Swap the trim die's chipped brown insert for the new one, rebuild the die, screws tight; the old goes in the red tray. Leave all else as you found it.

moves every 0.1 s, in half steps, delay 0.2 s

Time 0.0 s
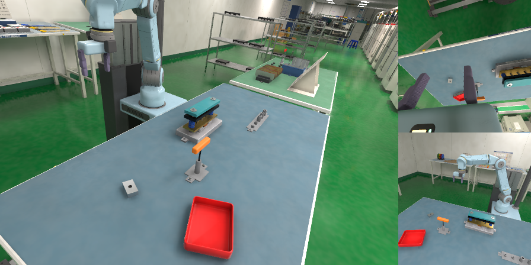C531 R430560436501600500552499585072e446508515

hold
B500498500
B500491500
B500482500
B500473500
B500464499
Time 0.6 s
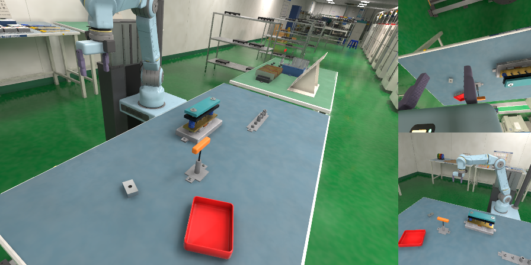C531 R429559434501600500552499585072e445508514

B500457499
B500450499
B500445500
B500440500
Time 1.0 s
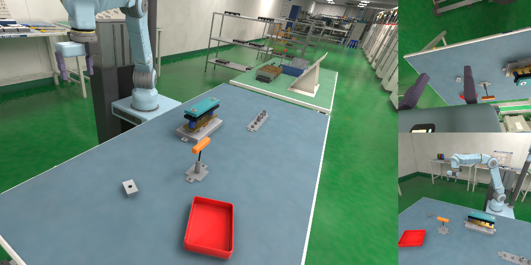C531 R420560420501600500553499585072e437508502

B500436499
B500434499
B500433499
B500432499
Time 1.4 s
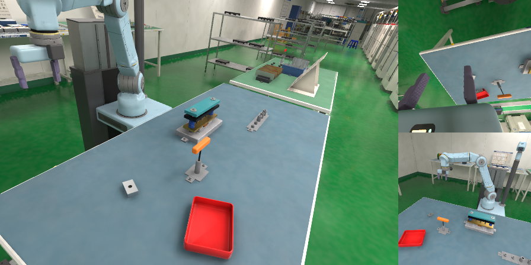C531 R405560397501600500553499585072e424508480

B501434499
B501436499
B500438499
B500444499
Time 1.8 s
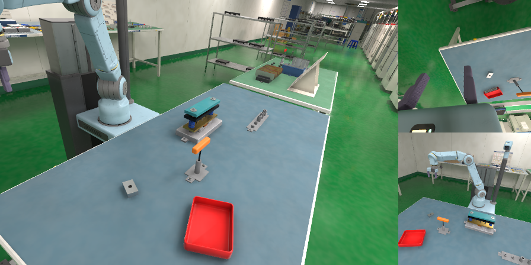C531 R390560372501600500553499585072e408508455

B500449500
B500456500
B501464499
B501471499
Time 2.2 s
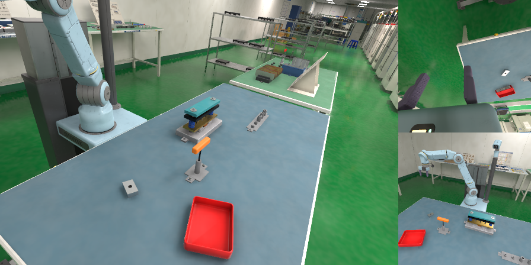C531 R377560352501600500553499585072e395508434

B500480500
B500488500
hold
hold
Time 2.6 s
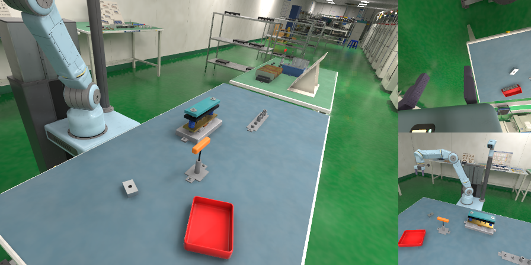C531 R371560342501600500553499585072e388508422

hold
hold
hold
hold
R500496500
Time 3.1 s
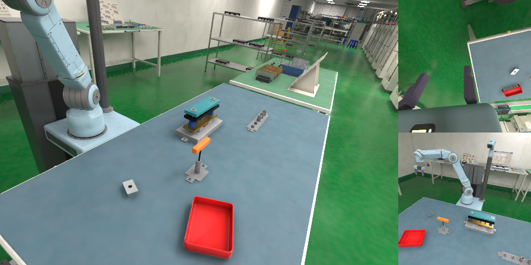C531 R371560342501600500553499585072e388508422

R500486500e500486500
R500474500e500472500
R500464500e500460500
R500456500e500458500
R500444500e500456500
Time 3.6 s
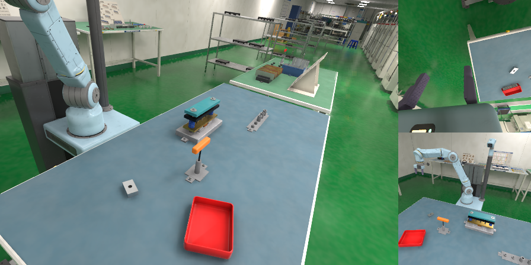C531 R371556342501600500553499585072e387505421

R500448500e500458500
R500456500e500460500
R500462500e500460500
R500460500e500458500
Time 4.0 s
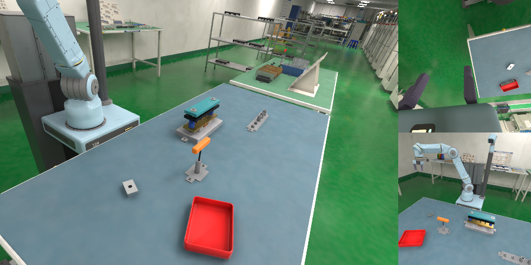C531 R371546342501600500553499585072e387496421

R500458500e500458500
R500458500e500458500
R500462500e500460500
R500460500e500458500
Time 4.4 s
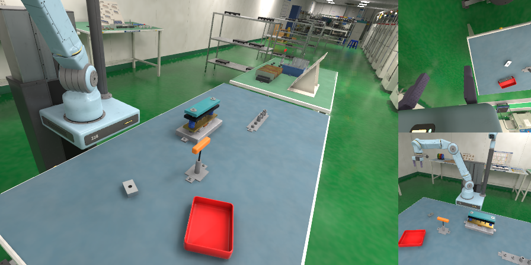C531 R371537342501600500553499585072e387487421

R500460500e500458500
R500458500e500458500
R500460500e500458500
R500458500e500458500
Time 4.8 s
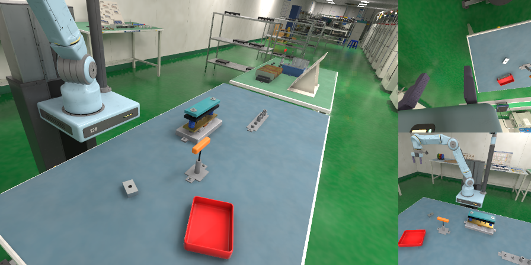C531 R371528342501600500553499585072e387478421

R500458500e500458500
R500458500e500460500
R500464500e500460500
R500474500e500460500
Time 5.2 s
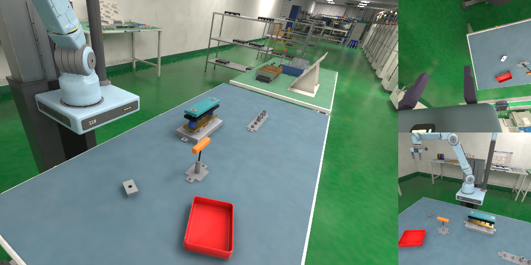C531 R371519342501600500553499585072e387469422

R500486500e500474500
hold
hold
hold
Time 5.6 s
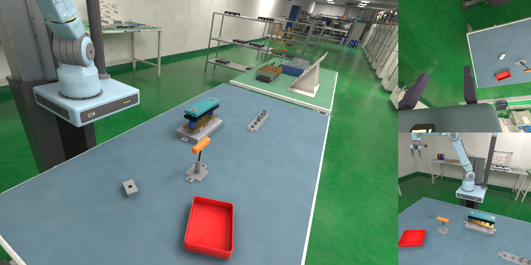C531 R371513342501600500553499585072e387461422

hold
hold
R517504504500504500471
R535512510500510500500
R562522517500520500500
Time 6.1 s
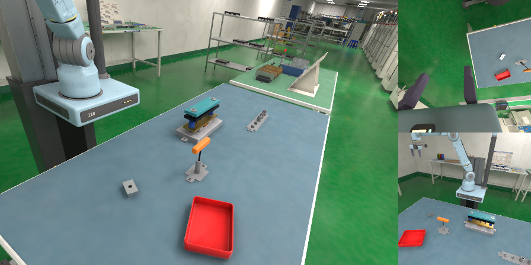C531 R371513342501600500553499585072e387461422

R583530523500526500500
R596534528500530500500
R598536529500530500500
R598536529500530500500
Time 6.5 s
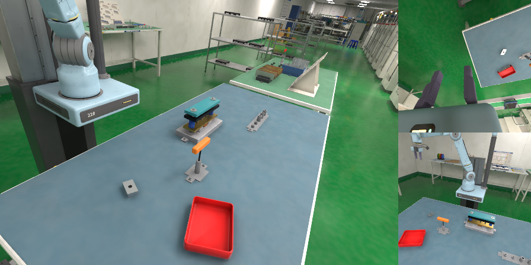C531 R383518345501600500564499577043e392459426

R598536529500530500500
R598534527500530500500
R600536529500530500500
R598536529500530500500
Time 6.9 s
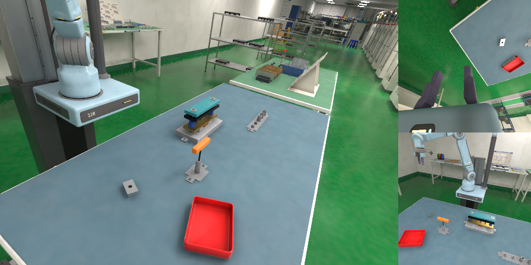C531 R404526352501600500580499560043e398458431

R600536529500532498500
R598536527500530498500
R598536527500530500500
R598536527500530500500
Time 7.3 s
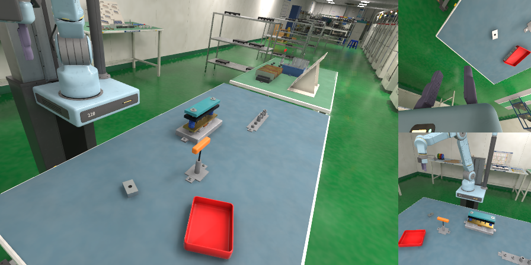C531 R426533358501600500591499541043e405458432

R598536529500530500500
R600538529500532500500
R600536529500532500500
R596536530500530498500
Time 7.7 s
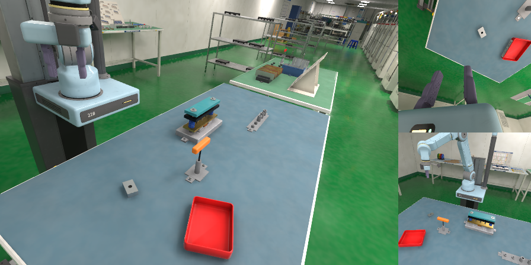C531 R447541364500600500598500519043e414460432

R598536529500530498500
R598536529500530500500
R598536527500530500500
R600536529500530498500
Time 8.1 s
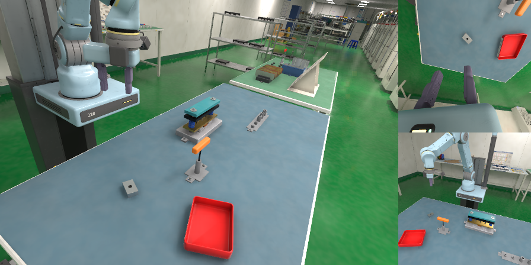C531 R468549370500600501600500495043e426465431

R600538529500530498500
R596538530500530500500
R598540529500530500500
R594544528500530500500
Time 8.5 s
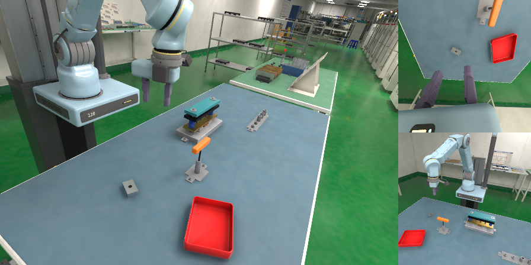C531 R490557375500600500596500473043e441472431

R587550526500528498500
R575560522500518498500
R558564518498508500500
R533554510
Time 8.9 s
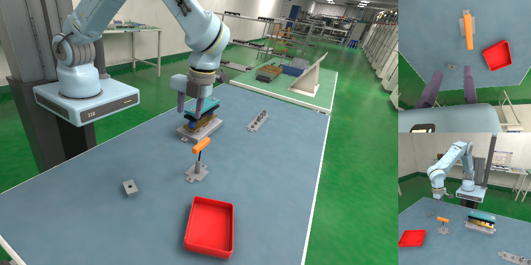C531 R510567381500600501588500452043e456483432

R512536503500500498500
R500518500
R500510498
R500504500
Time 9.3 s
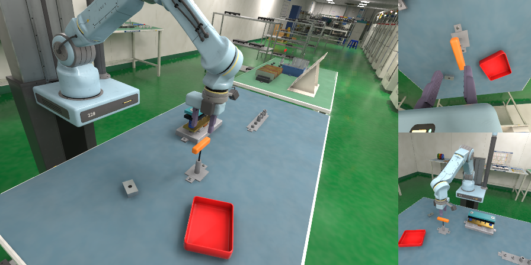C531 R518578384500600500586500449043e463491432

hold
hold
hold
R498512500500502500500
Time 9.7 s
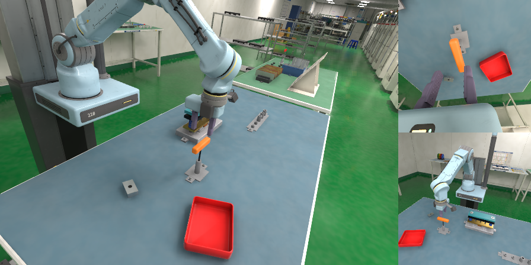C531 R518579384500600500586500449043e463492432

R496524500500504500500
R496540500
R498550500500502500500
R500554500
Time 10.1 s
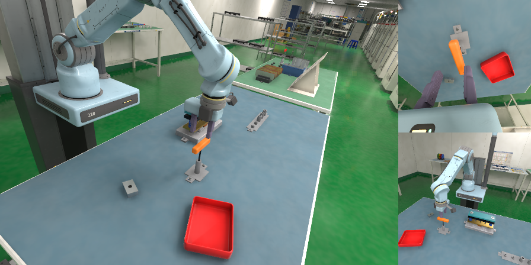C531 R518583384500600500585500447043e464492431

R500552500
R498538500
R496524502500500500460
R496510502500500500460
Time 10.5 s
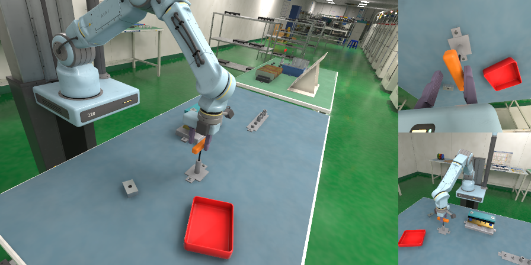C531 R518594384500600500585500447043e467497430

R498504502500500500461
hold
hold
hold
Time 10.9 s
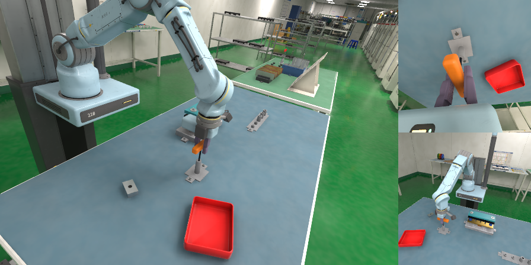C531 R517596384500600500585500447018e468499429

hold
R500490500
R500478500
R500462500
R500452500
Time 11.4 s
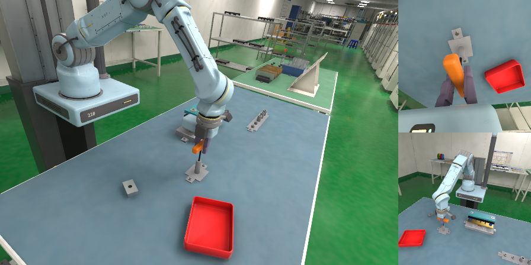C531 R517596384500600500585500447017e467498430

R500446500
R500444500
R500450504
R499458508
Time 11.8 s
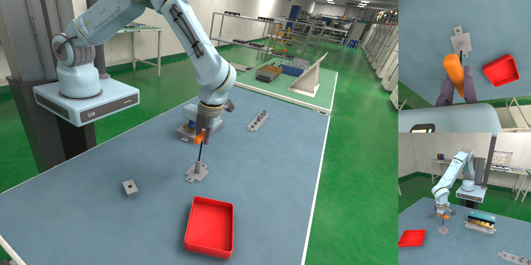C531 R517586384500600500585500447017e465494431

R495452527500504502500
R491442549500514500500
R488442572500534500500
R487450584500552500500
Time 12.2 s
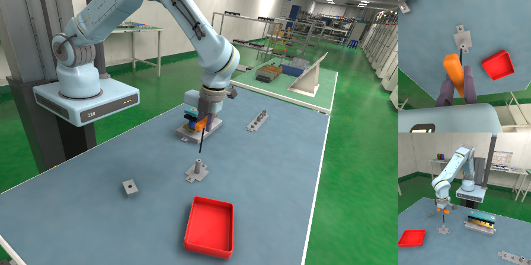C531 R517576387500600500584500446017e462488435

R486460588500560500500
R484464592500562500500
R484466592500562500500
R486468592500562500500e467466564
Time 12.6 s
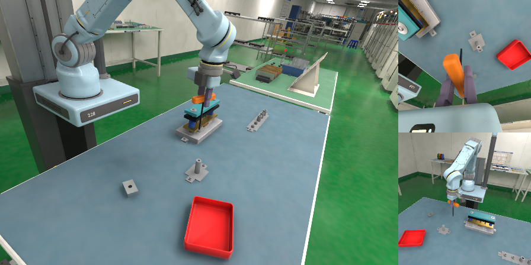C531 R514565404500600500561500421017e457478450

R484470592502562500500e466470560
R484476588502558500500
R489492580500542500500
R491508561500524500500
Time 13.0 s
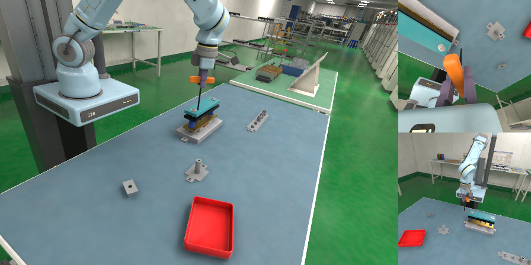C531 R511558424500600500519500402017e450470465

R494520533500512500500
R498522514
R500516504
hold
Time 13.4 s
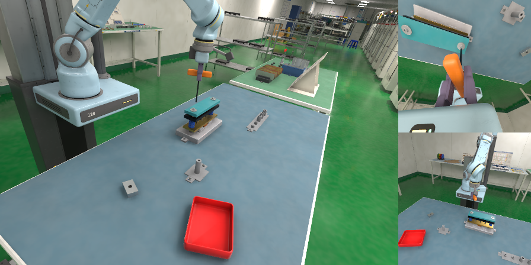C531 R509558437500600500497500400017e447468473

R500502500
hold
hold
hold
R494512501
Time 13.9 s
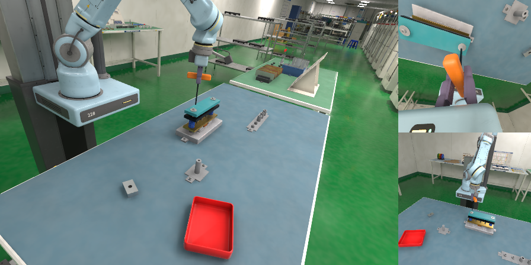C531 R509561438500600500497500400017e448469474

R490522499
R494518499
R498508500
R500510500
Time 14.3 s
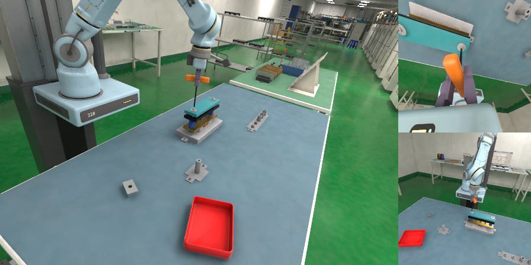C531 R508564438500600500497500400017e448469474

R500514500
R500510500
hold
hold
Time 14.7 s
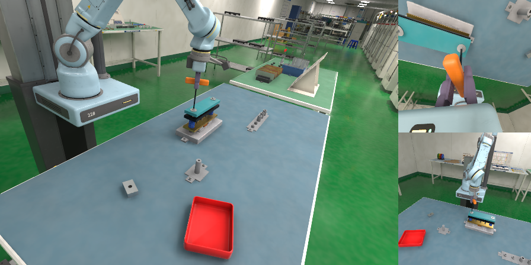C531 R508566438500600500497500400017e449470474

R500502500500486500500
R502504500500472500500
R502504500500466500500
R504504502500462500500
R502504500500460500500
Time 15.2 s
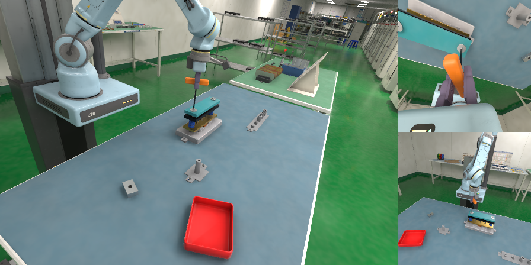C531 R508566438500600500506500400017e449470472

R502504502500452502500
R502504504498446502500
R505504506498436500500
R505504508500412500500
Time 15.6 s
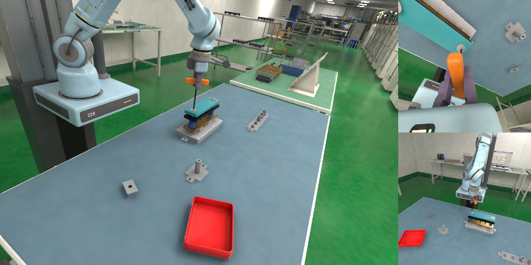C531 R508566438500600500533500405021e448469470

R505504509500390502500
R503504512500380502500
R503504510498378502500
R503504510500380502500
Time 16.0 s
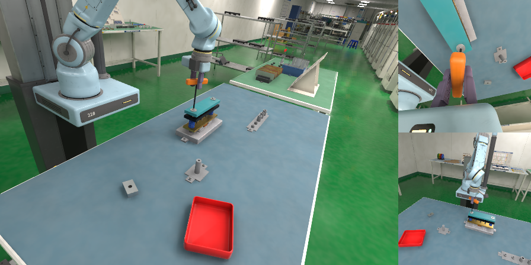C531 R509566438500600500579500439018e447468465

R501504508500380502500
R499504508500384500500
R497504508500386500500
R495504507500384502500
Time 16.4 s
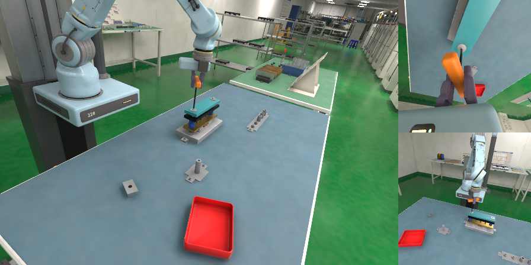C531 R510566440500600500597500523017e446468458

R494504505500384502500
R492504503500384500500
R492504501500384500500
R492504499498384500500
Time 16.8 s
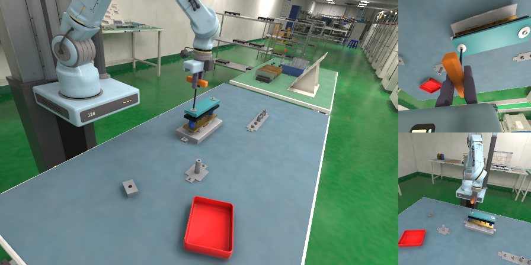C531 R509566442500600500547500588017e444467452

R492504499498384500500
R494504497500386500500
R493504495500384500500
R495504492500386500500
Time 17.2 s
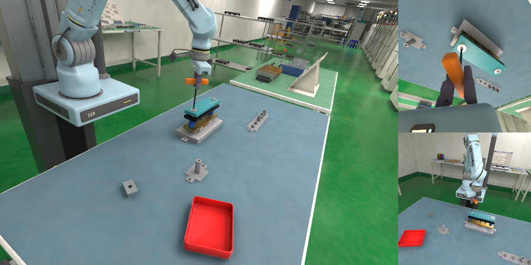C531 R507566442500600500463500593017e441467446

R497504492500388500500
R499504490500388500500
R499504490500390498500
R501504492500392498500
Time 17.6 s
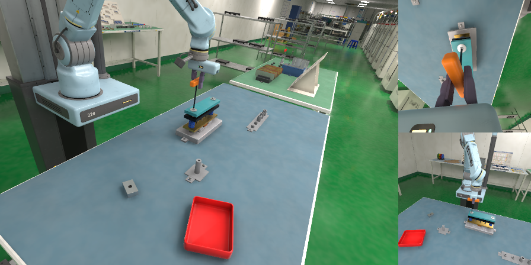C531 R506565441499600500406499534017e439468439

R503504492500390500500
R505498493500420500500
R504490496
R502488502500524498500
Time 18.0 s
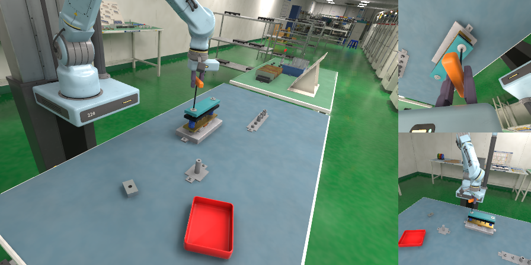C531 R505565439500600500410500456017e438470432

R500488504500574498500
R499496506500600498500
R499500506500606500500
R499500508500608500500
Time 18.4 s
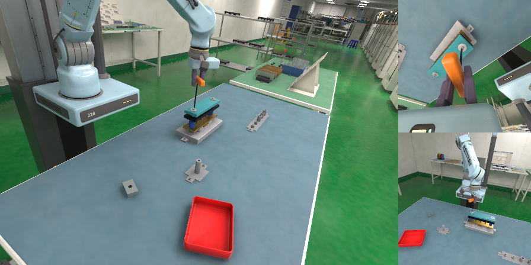C531 R506564439500600500406500467017e438469433

R501500508500608500500
R503498508500608500500
R505498506500610500500
R507500505500610500500
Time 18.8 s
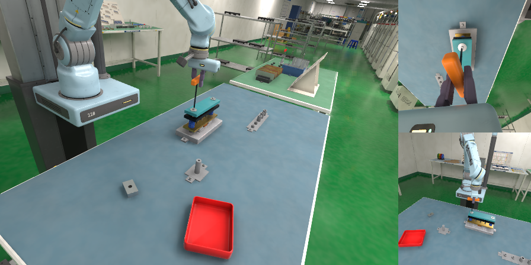C531 R506564441500600500411500545017e438467440

R508500503500612500500
R508500501500608500500
R504500502500570500500
R502500500500528500500
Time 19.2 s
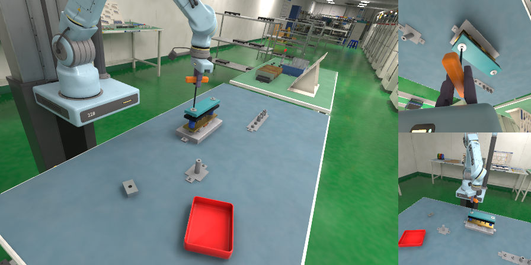C531 R507564442500600500474500596017e440466447

hold
hold
hold
R504500500498546502500
